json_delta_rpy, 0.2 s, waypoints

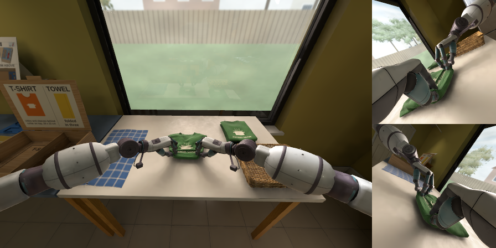R 714 -76 43, 28 43 -86, 47 72 51, 0, tips 19 46 153, 28 66 156, 6 67 154. L 723 72 40, 26 -43 -87, -46 74 -50, 3, tips 20 -44 153, 27 -67 155, 6 -68 154. Base. Head 0 35. Camera 233 0 581, 82 0 -57, 0 -100 0

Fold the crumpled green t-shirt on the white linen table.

{"right": {"position": {"x": 0.0, "y": -0.2, "z": 0.1}, "grip": 0.36, "thumb": {"thumb_x": 3.0, "thumb_y": -23.0, "thumb_z": 0.0}, "index": {"index_x": 2.0, "index_y": 26.0, "index_z": -1.0}, "middle": {"middle_x": 0.0, "middle_y": 20.0, "middle_z": 0.0}}, "left": {"position": {"x": 0.2, "y": 0.3, "z": 0.2}, "grip": 0.33, "thumb": {"thumb_x": 2.0, "thumb_y": 20.0, "thumb_z": 0.0}, "index": {"index_x": 3.0, "index_y": -19.0, "index_z": -1.0}, "middle": {"middle_x": 0.0, "middle_y": -24.0, "middle_z": 0.0}}, "base": {"forward": 0.0, "left": -0.1, "turn_left": 0.0}}
